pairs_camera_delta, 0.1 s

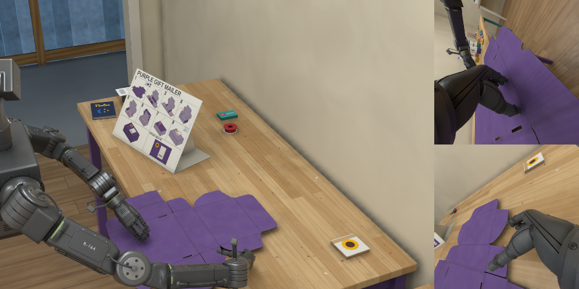R 50 329 1972, -49 -14 86, 85 12 51, 81, tips 13 -11 103, 18 87 105, 4 90 105, -10 91 102, -24 88 86. L -267 294 2145, 40 65 65, -51 -43 75, 61, tips 13 -6 106, 17 -79 107, 3 -80 105, -10 -84 102, -23 -82 89. Base. Camera 2118, 0 -87 -50

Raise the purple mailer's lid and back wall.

R: position x=+3 y=-4 z=+15 rotation rx=+3.4 ry=+0.2 rz=+3.0 thumb thumb_x=+0 thumb_y=+0 thumb_z=+0 index index_x=+0 index_y=+2 index_z=-1 middle middle_x=+0 middle_y=+0 middle_z=+0 little little_x=+0 little_y=+0 little_z=+0 | L: position x=-2 y=+12 z=+6 rotation rx=+1.7 ry=+1.2 rz=-2.0 grip=+14 thumb thumb_x=+0 thumb_y=+11 thumb_z=-2 index index_x=+2 index_y=-5 index_z=-2 middle middle_x=+0 middle_y=-3 middle_z=+0 ring ring_x=+0 ring_y=+0 ring_z=+0 little little_x=-1 little_y=-2 little_z=-1 | base forward=+0 left=+0 turn_left=+0.0
